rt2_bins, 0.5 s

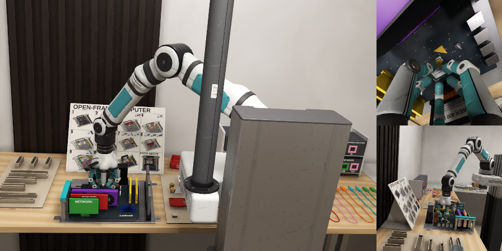R 466 459 37, 1 -1 -100, 100 0 1, 31, tips 0 -24 147, 22 -7 146, 14 19 146, -13 18 147, -22 -7 146. Base. Camera -950 377 805, 93 -15 -33, -12 -99 9

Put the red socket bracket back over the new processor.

0 128 128 146 128 128 128 206 128 128 128 128 128 128 128 128 128 128 128 128 128 128 128 128 128 128
